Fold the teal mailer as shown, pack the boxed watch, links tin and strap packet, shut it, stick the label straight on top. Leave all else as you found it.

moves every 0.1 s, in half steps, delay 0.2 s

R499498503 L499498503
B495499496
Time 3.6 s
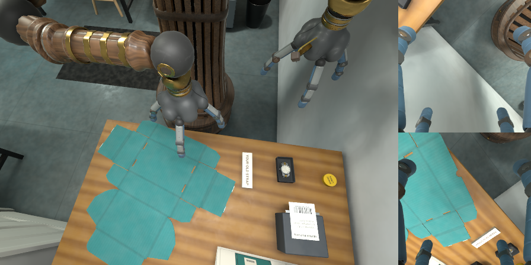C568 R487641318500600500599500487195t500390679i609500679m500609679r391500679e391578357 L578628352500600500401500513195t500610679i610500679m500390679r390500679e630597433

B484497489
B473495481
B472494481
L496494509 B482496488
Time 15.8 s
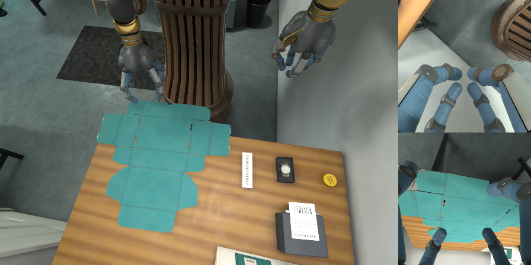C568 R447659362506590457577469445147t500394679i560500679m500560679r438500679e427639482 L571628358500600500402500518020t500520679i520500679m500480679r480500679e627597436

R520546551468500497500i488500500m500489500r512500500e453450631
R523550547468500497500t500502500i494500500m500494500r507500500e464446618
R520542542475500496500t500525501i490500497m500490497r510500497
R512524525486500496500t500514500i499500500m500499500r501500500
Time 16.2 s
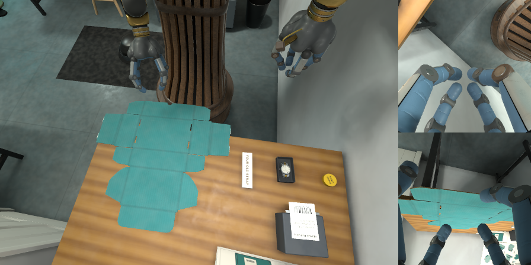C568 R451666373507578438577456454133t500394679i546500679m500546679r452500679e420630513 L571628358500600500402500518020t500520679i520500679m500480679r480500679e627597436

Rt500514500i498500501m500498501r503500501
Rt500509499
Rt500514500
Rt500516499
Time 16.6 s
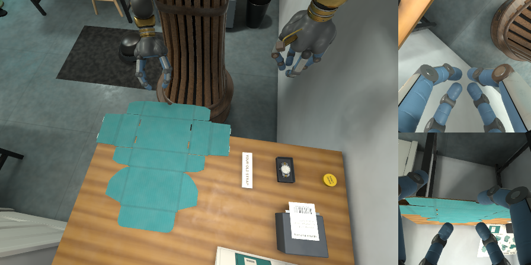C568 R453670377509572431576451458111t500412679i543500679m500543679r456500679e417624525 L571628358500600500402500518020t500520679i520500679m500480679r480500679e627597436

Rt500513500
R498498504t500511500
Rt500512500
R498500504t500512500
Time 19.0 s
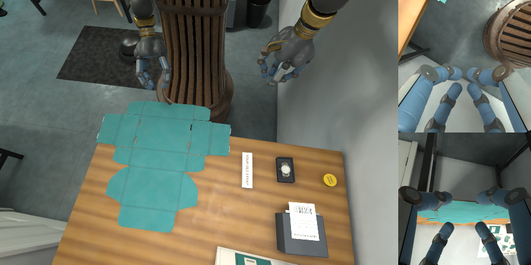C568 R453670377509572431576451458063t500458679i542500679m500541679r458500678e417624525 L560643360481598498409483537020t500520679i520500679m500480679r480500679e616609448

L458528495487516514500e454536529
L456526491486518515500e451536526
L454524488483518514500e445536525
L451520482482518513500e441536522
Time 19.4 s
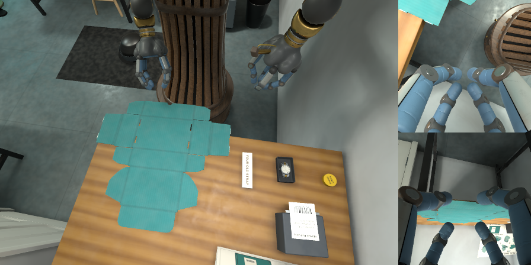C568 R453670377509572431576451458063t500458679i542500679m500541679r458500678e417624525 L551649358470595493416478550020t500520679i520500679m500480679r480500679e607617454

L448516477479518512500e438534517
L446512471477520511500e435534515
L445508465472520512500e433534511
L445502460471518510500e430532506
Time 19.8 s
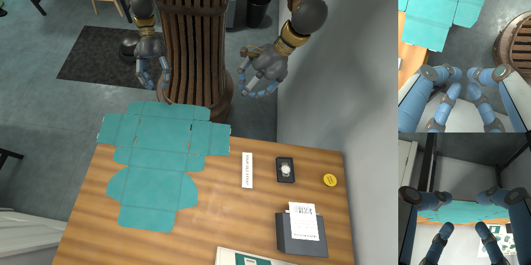C568 R453670377509572431576451458063t500458679i542500679m500541679r458500678e417624525 L540654353459590484427478565020t500520679i520500679m500480679r480500679e594625459

L443496454468518509500e428530500
L442490448466518508500e427528494
L442486444464518505500e426526488
L441482442464520502500e426522480
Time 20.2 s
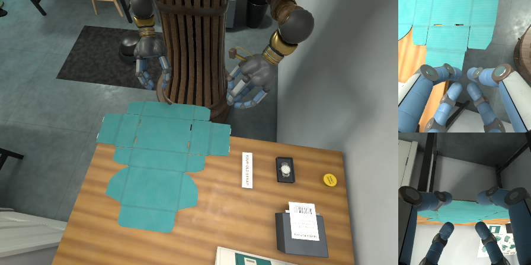C568 R453670377509572431576451458063t500458679i542500679m500541679r458500678e417624525 L527654343449581472439490579020t500520679i520500679m500480679r480500679e579632460

L435480440464522502500e427520473
L429478442466522501500e430518467
L420478445468524500500e431514461
L407480452470528501500e433510456
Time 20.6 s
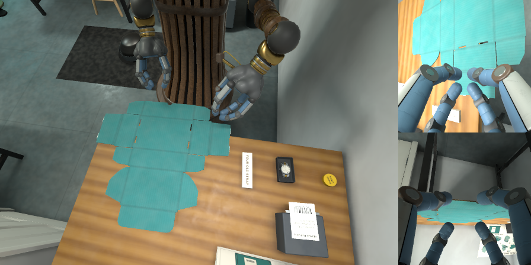C568 R453670377509572431576451458063t500458679i542500679m500541679r458500678e417624525 L513650329442571460453511588020t500520679i520500679m500480679r480500679e562637455

L395484459472532500500e437508451
L382486469475538501500e440504445
L371484478475542501500
L366482485477544500500
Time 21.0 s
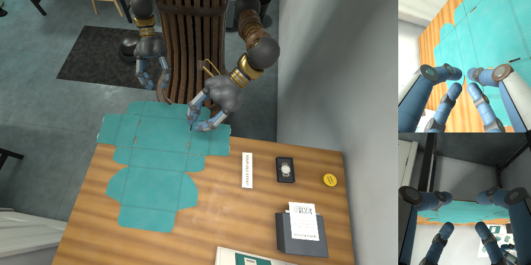C568 R452670377509572431576451458063t500458679i542500679m500541679r458500678e417624525 L492646318432562460474530592020t500520679i520500679m500480679r480500679e547640445

L364480493477548500500
L367478498477548500500e451488431
L374476502474548499500e462486430
L375472501470552496500e462480423
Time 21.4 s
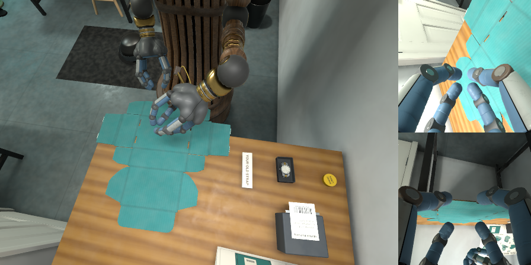C568 R452670377509572431576451458063t500458679i542500679m500541679r458500678e417624525 L462642315421556476506547588020t500520679i520500679m500480679r480500679e534639431

R501498502 L388470502470548496500e462476423
L405474504470546496500e470476428
L415476505470546496500e474474427
L428478503471544494500e478470427
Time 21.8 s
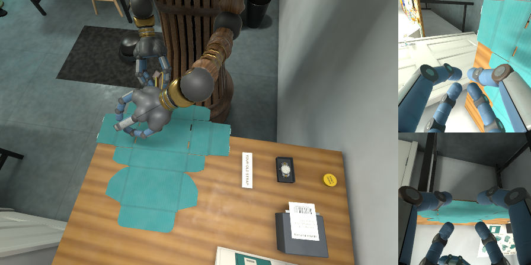C568 R452670377509572431576451458063t500458679i542500679m500541679r458500678e417624526 L434636316417555497540565565020t500520679i520500679m500480679r480500679e524634411

L438482504470544492500e482466429
L448488502470542492500e486464432
L459494501472540491500e491464433
L471498498473540490500e494462434
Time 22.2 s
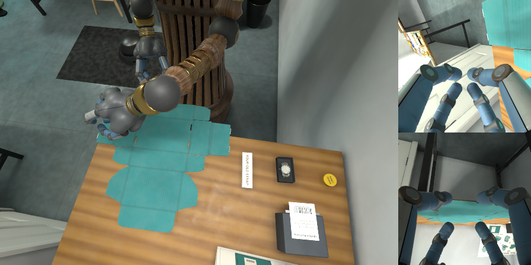C568 R452670377509572431576451458063t500458679i542500679m500541679r458500678e417624526 L421633317420559510559573536020t500520679i520500679m500480679r480500679e521628399

L481500495474540492500e498460437
L489504493476538491500e502460439
L499508491479536487500e505460441
L507510489480534486500e506460443
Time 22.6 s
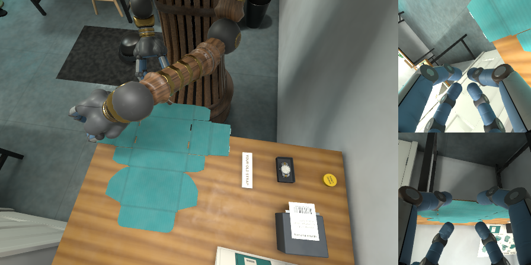C568 R452670377509572431576451458063t500458679i542500679m500541679r458500678e417623526 L415634316429568520570572501020t500520679i520500679m500480679r480500679e519620385

L517514486481532488500e511460447
L523516484484532488500e513460451
L531516482486530487500e512460454
L537516481488528486500e514460457
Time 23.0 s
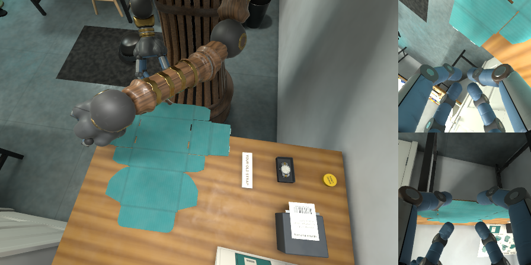C568 R452670377509572431576451458063t500458679i542500679m500541679r458500678e417623526 L418638313444579527572562469020t500520679i520500679m500480679r480500679e522610371

L542516480489526485500e515460459
L545516478492524486500e517462462
L547516477493522488500e517464465
L549514476493520488500e517464469
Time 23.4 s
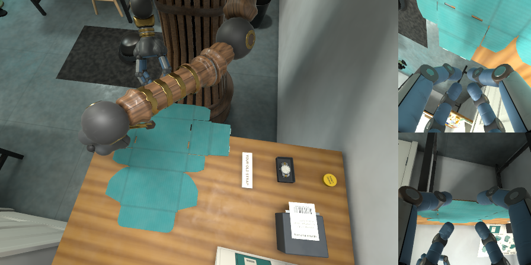C568 R452670377509572431576451458063t500458679i542500679m500541679r458500678e417623526 L426642309457585530570552452020t500520679i520500679m500480679r480500679e525604364

L550512478495518487500e516466472
L551512480496516489500e515468475
L550510478496514489500e515472478
L548508479496512489500e513472479
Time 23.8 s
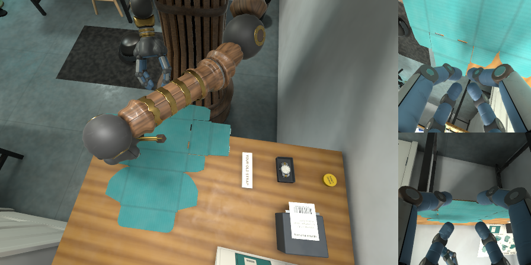C568 R452670377509572431576451458063t500458679i542500679m500541679r458500678e417623526 L437645304470590532566544439020t500520679i520500679m500480679r480500679e529596357

L544508484497512490500e510476481
L542504485498510492500e510476481
L537504488500508493500e508480486
L534502487499508494500e505482488
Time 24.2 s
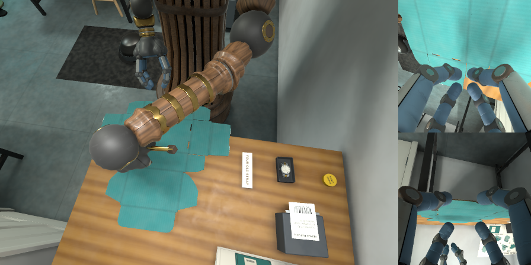C568 R452670377509572431576451458063t500458679i542500679m500541679r458500678e417623526 L447648299479593532563537432020t500520679i520500679m500480679r480500679e533591353

L529502490499506494500e504484491
L521502492500504496500e502486492
L516502495e500490493
L511498498499502498500
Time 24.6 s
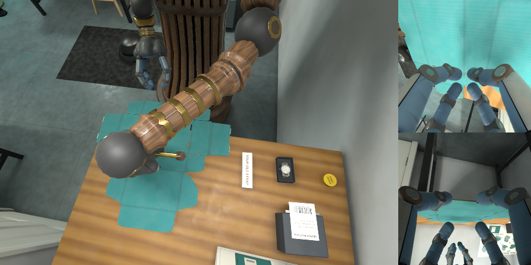C568 R452670377509572431576451458063t500458679i542500679m500541679r458500678e417623526 L454649296485593532561535429020t500520679i520500679m500480679r480500679e535588351

L504496500499502498500
L501498502
hold
hold
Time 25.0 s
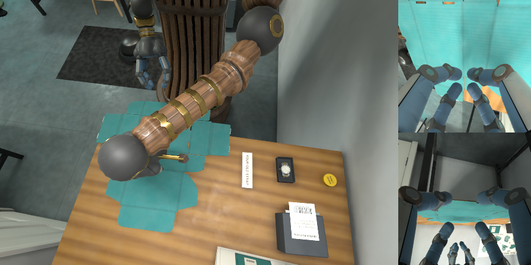C568 R452670377509572431576451458063t500458679i542500679m500541679r458500678e417623526 L456649295487594533561534428020t500520679i520500679m500480679r480500679e536586350

hold
hold
hold
L502498503
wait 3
R498518492 L501528502
R493538481 L500560500
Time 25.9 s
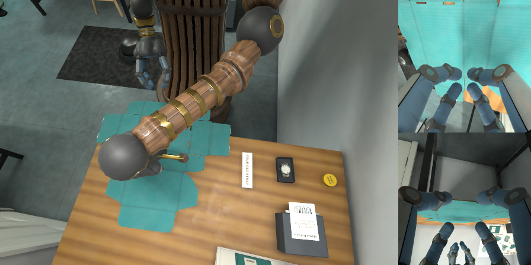C568 R452670377509572431576451458063t500458679i542500679m500541679r458500678e417623526 L456649295487594533561534428020t500520679i520500679m500480679r480500679e536587350

R491546464498498501500 L500582500
R491544452 L500588500
R490526448 L501584502
R492508451 L501568502
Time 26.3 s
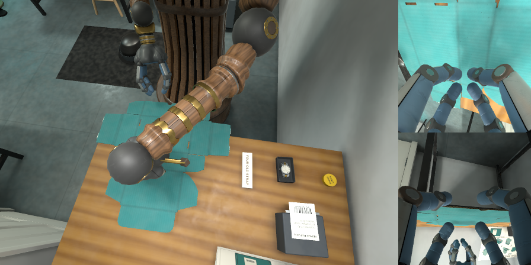C568 R451677373509572431577451459064t500458679i542500679m500541679r458500678e417625522 L456660295487593533561534428020t500520679i520500679m500480679r480500679e533589352

R494498462 L501540502
R496496472 L500520504
R497494474 L502512503
R498494476 L502514503
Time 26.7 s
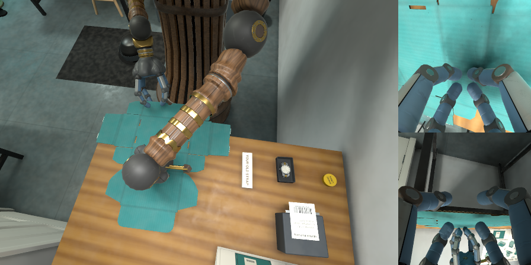C568 R449681362509572431577451459064t500458679i542500679m500541679r458500678e417630512 L456675295487593533561534428020t500520679i520500679m500480679r480500679e528591354

R498498485 L500512504t500503501
Lt500506503
hold
Lt500508504
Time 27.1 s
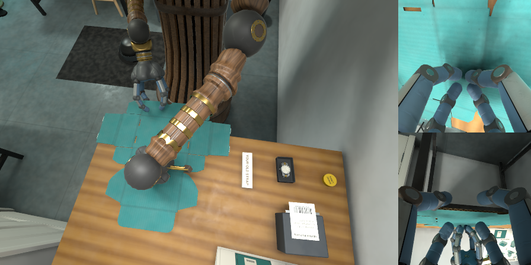C568 R449680357509572431577451459064t500458679i542500679m500541679r458500678e418632507 L457677294487594532561533428015t500515676i520500679m500480679r480500678e528591354

R500492500 Lt500509505r499501501
R500470500 Lt500510505
R499442498 Lt500511506
R498420492497500499500 Lt500512506
R498410485496500500500
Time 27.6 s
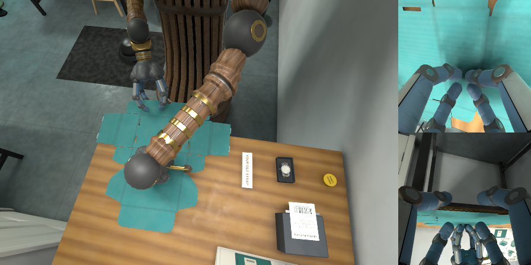C568 R449678357509572431577451459064t500458679i542500679m500541679r458500678e418633507 L457677294487594532561533428016t500516676i520500679m500480679r481500678e528591354

R496408477493500500500 Lt500513507
R495408468492500498500 Lt500514507r498500501
R492412458490500499500 Lt500515507
R491418449488500500500 Lt500516507r499500500
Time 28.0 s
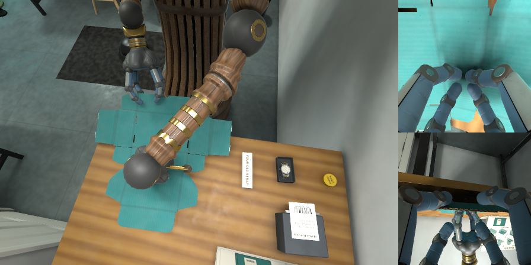C568 R448659353509569428576449461064t500458679i542500679m500541679r458500678e418634503 L457676294487594532561533428016t500516676i520500679m500480679r481500679e528591354

R492424442488500500500 Lt500517508
R490432434490500499500 Lt500518508
R489440425490500499500t500501500 Lr501500500
R489448421488500500500 Lt500519508
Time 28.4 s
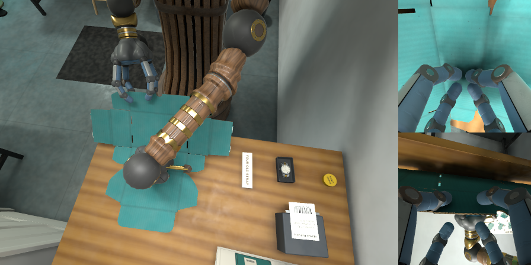C568 R447641343510563423576445465064t500458679i542500679m500541679r458500678e420637490 L457676294487594532561533428016t500516677i520500679m500480679r480500679e528591354

R487456417487500498500 Lt500520508
R486466416487500498500
R488476424490498499500 Lt500521509
R491484436491498501500 Lt500521509
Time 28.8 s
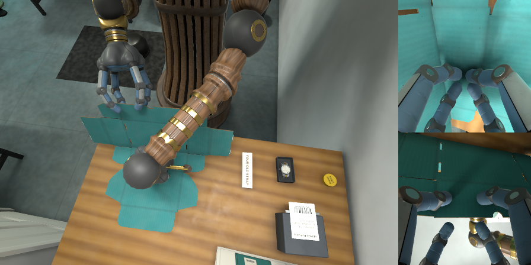C568 R444629325510557419575442469064t500458679i542500679m500541679r458500678e421640472 L457676295487594532561533428017t500517677i520500679m500480679r480500679e528591354

R495492464t500501500 Lt500522509
hold
hold
R501498502 Lt500521508
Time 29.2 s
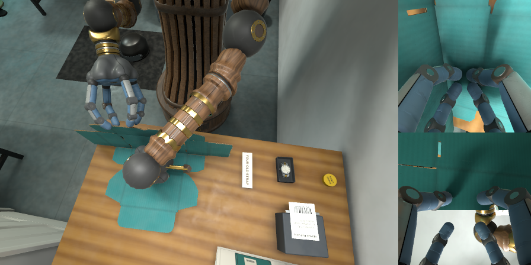C568 R442625311511553416575440473064t500458679i542500679m500541679r458500678e422640461 L456676295487594532561533428018t500518678i520500679m500480679r480500679e528591354

hold
R500500500
Rt500501499
hold
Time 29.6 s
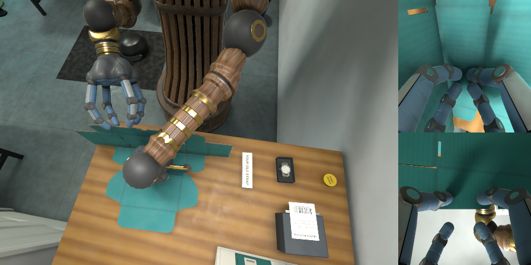C568 R442625311511552415575440473063t500458679i542500679m500541679r458500678e422640461 L456676295487594532561533428019t500518678i520500679m500480679r480500679e528591354

hold
hold
R502500499
Lt500521507
Rt500500501
Rt500499501 Lt500520507
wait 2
R505506525502500499500
R509512551507500500500t500499500
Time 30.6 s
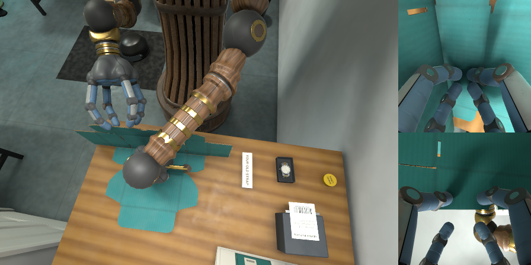C568 R443625311511552415575440473063t500459679i542500679m500541679r458500678e422640461 L456676295487594532561533428019t500519677i520500679m500480679r480500679e528591354

R511516570510500501500
R511522579510500501500
R512534581512500500500 Lt500520508
R512542576513500502500
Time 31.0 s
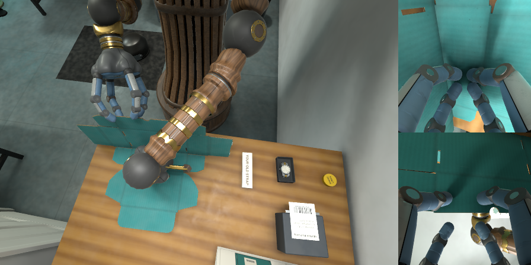C568 R444628321511556418575442470064t500458679i542500679m500541679r458500678e422640468 L456676295487594532561533428019t500519677i520500679m500480679r480500679e528591354

R510540566511500503500 Lt500519509
R508534553508500502500 L502510503
R506526534506500499500 L502490503
R504518519504500500500 L503468505
